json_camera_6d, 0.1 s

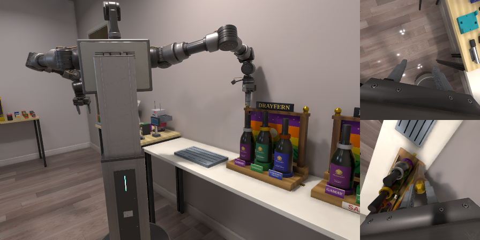R 409 -98 1324, 4 98 19, 7 -19 98, 26. L -719 -58 1655, -1 86 51, 99 -6 12, 66. Base. Camera 542, -4 -98 -19
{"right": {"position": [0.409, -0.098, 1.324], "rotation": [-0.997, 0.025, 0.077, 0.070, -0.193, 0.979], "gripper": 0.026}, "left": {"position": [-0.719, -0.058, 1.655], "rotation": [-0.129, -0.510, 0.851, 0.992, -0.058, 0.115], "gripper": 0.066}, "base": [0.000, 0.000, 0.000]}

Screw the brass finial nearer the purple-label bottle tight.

{"right": {"position": [0.409, -0.098, 1.325], "rotation": [-0.976, 0.079, -0.204, -0.216, -0.179, 0.960], "gripper": 0.041}, "left": {"position": [-0.719, -0.058, 1.655], "rotation": [-0.129, -0.510, 0.851, 0.992, -0.058, 0.115], "gripper": 0.066}, "base": [0.000, 0.000, 0.000]}
